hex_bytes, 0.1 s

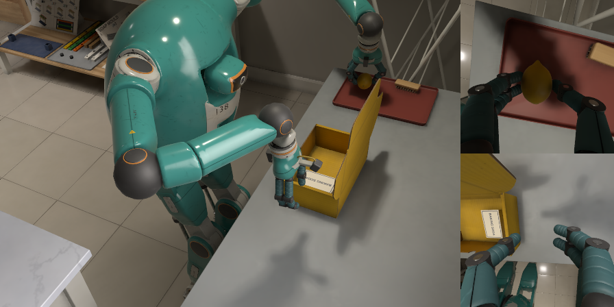R 84 883 809, 19 98 5, -45 13 -88, 50, tips 0 -35 146, 12 33 147, -12 33 147. L 365 976 1376, 8 97 22, 95 0 -31, 41, tips 0 29 145, 12 -29 146, -12 -29 147. Base. Camera 1835, -6 68 73, 100 8 0

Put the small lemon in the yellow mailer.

80080080080080080099880080080080080080080080080075C81171B7D97EC90DCB5800800800800800800800800800800800800
